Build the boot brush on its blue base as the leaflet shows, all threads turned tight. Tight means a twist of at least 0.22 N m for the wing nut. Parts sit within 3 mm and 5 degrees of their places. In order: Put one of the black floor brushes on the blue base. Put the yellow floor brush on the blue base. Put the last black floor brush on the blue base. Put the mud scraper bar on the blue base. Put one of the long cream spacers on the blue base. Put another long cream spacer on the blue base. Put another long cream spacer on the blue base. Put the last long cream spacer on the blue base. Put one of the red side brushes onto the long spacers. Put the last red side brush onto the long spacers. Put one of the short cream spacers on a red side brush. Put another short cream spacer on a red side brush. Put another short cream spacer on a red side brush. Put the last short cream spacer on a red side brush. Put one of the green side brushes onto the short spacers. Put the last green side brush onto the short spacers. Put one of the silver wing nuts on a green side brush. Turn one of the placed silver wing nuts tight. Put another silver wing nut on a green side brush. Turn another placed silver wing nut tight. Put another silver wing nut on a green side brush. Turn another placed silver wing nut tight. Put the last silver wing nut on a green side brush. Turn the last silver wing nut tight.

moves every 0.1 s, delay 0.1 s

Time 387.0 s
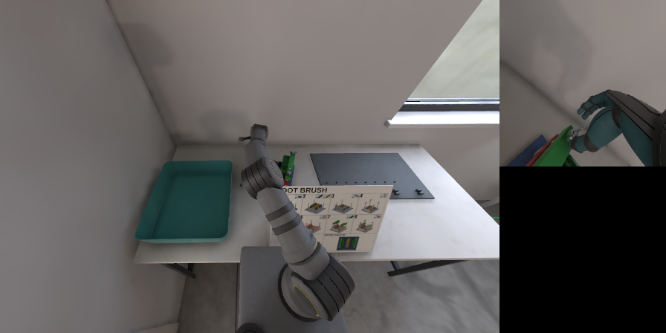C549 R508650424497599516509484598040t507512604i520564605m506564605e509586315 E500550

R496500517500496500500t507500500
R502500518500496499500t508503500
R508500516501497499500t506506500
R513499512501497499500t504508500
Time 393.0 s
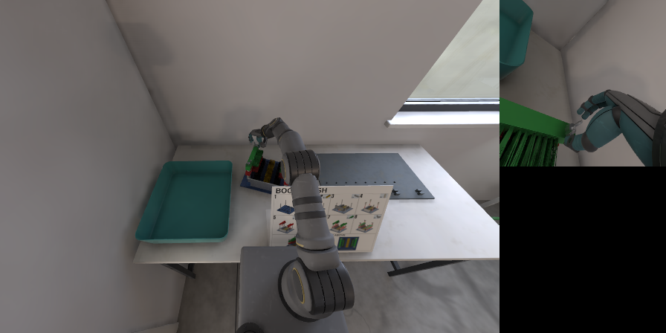C549 R509651421497599517425487565039t514512604i520564605m506564605e534585323 E500550

R497500491508466495500t502503500
R498501491509466495500t502503500
R498501492508472495500
R500500495505483497500t501503500
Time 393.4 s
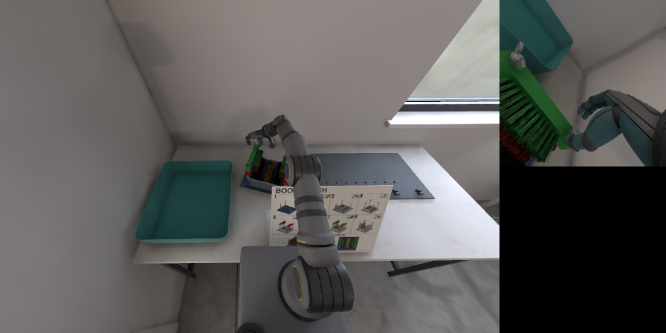C549 R507652418495596526403489521038t514514605i520564605m506564605e539594326 E500550

hold
hold
hold
R502500500t499501500i500495500m500495500
R504501501t499500500
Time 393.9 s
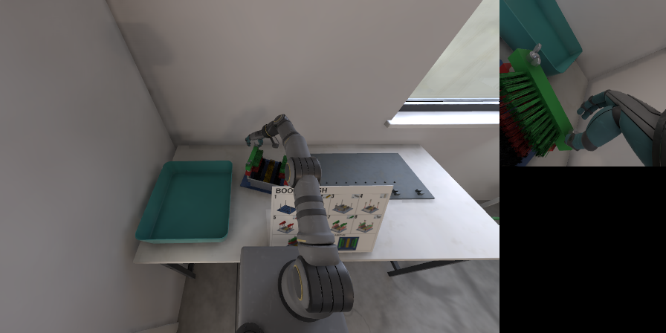C549 R507651417494596527402490515037t514514605i520564605m506564605e539595327 E500550

R506501502501501500500t499500500i500495500m500495500
R506501502i500495500m500495500
R506500502i500495500m500495500
R505501501501500500500t500510499i500496499m499496499
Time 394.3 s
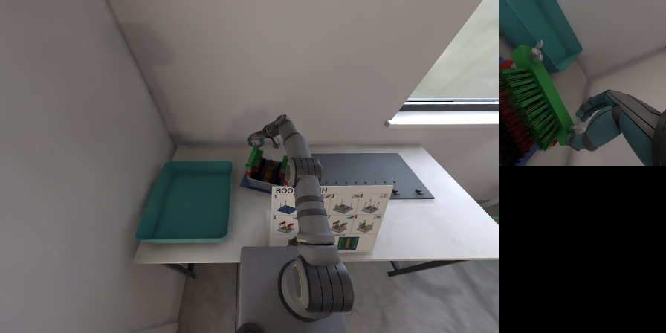C549 R509652418494596528402490516030t513514605i520557605m506557605e540595327 E500550

R504501501t500503500i500498500m500498500
R503500501t500505500
Rt500504500
R501499500500502500500t500505500
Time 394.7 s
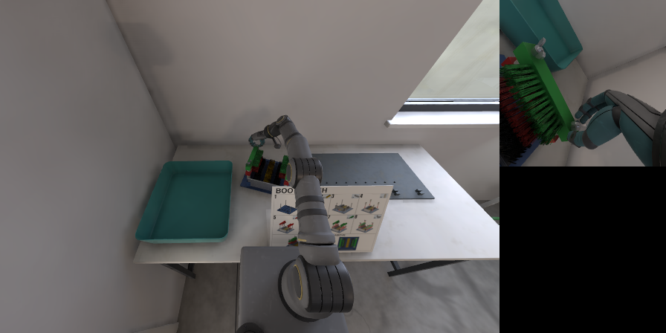C549 R510652419494596529402490515022t513520605i520554605m506555605e541596327 E500550

R500499500497513503500t501513497i499494498m499494498e495483495
R499499501493525506500t500502500i501500500m499500500
R499499501491533507500i501502500m500501500
R500498502491535507500
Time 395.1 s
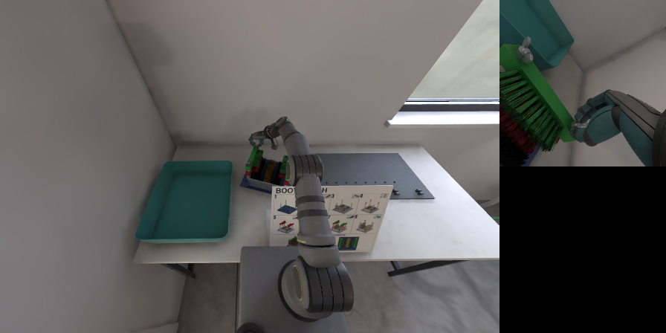C549 R510652419495597524407487535014t513526604i520552605m505554605e539591326 E500550

R500499502491535505500t500498500
R500499502491534504500t501499500
R500499502491533503500m499499500
R501499502491532503500
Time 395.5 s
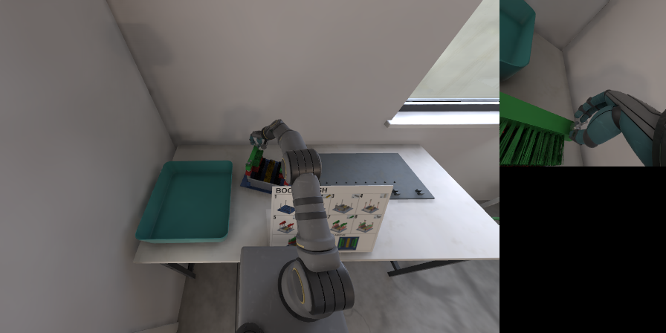C549 R510652419498599514433488573020t511523604i520554605m506556605e534583322 E500550

R501500503492532502500t502504499m499498499
R501500503492531501500t502509498i499497499m499496498
R501500503493530500500t502513497i499495499m499493498
R501500502493529500500t502515496i499495499m499492498
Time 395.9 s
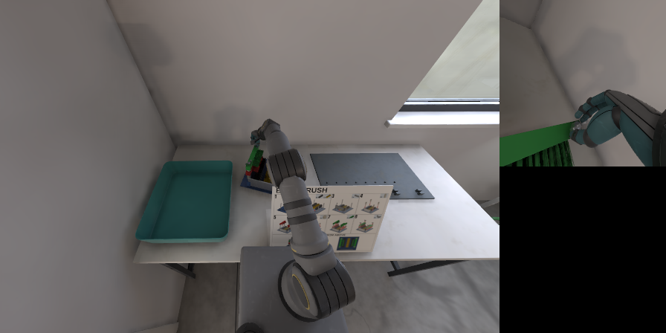C549 R510652420499600504467496594017t511524604i520553604m506556605e525582320 E500550

R501500502496529500500t503513496i499496499
R501500501498528500500t504509498i500499500m499494499
R502500501500527500500t505504499i500502501m499496499
R502500501500526500500t504504499
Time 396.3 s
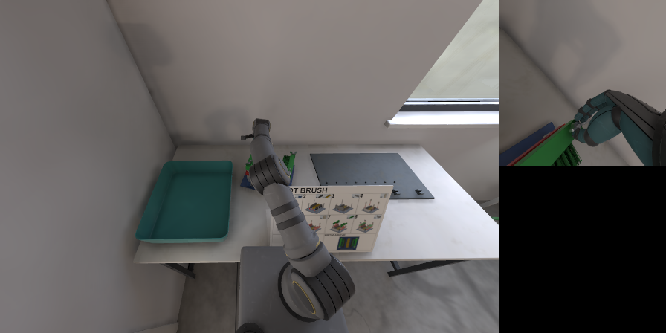C549 R509652420500600500502500600012t509527604i519549604m506555605e514586318 E500550

R502501501500526500500t504503500m499496499
R502501500500525500500t505502500i501502500m499497499
R503501500500524500500
R503501500499523500500t506502500
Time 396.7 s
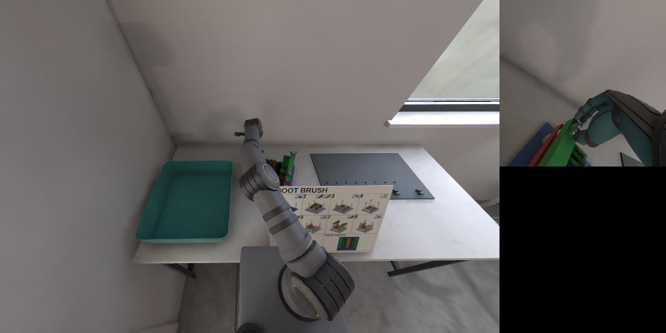C549 R509652420500600501532499595016t507525604i520552605m506556605e508592317 E500550

R503501500499522500500t506501500i500501500m499498499
R503501499499520500500i500501501m499498500
R503501499499514500500
hold
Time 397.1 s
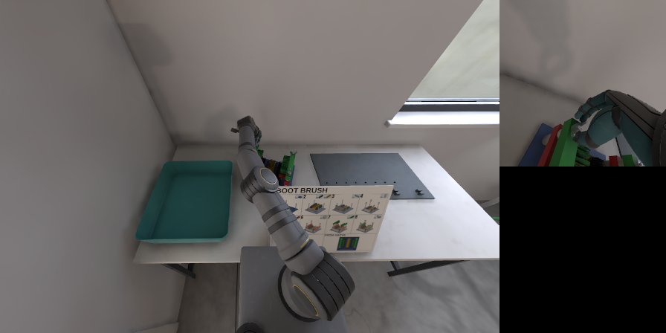C549 R509652421501600500555499584018t505524604i520553605m507556605e509600319 E500550

R503501498t508501501
hold
hold
hold
R503501498499488501500i500501500m499499500
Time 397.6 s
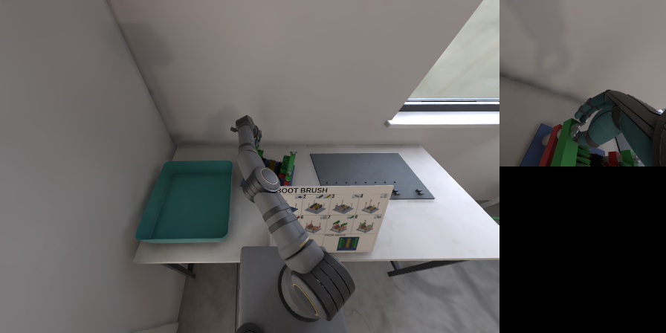C549 R509652421501600500557499582018t504524604i520553606m507556606e510601320 E500550

R502501497499474501500t508499501i500503500m499501500e489477488
R502499497500467501500t508497501i500505500m499503500
R501497497500468500500t506496500i500505500m499504500
R501490499500477500500t504496500
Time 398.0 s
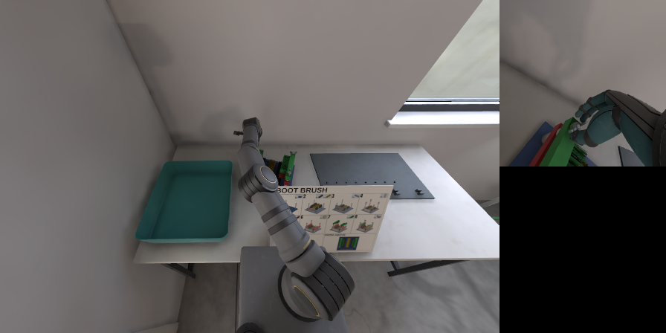C549 R510651420500600500530500595023t511522605i520557605m506557606e507595317 E500550

R501484499500487500500m499502500
R503481499500494501500t500499500m499500500
R506482499
R506488499
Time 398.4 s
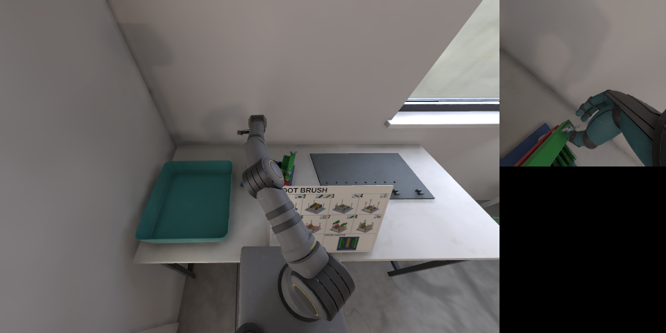C549 R510646420500600500513500599027t513519605i520559606m505559606e510587316 E500550

hold
hold
hold
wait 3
R505489497t500495500i500505500m500505500
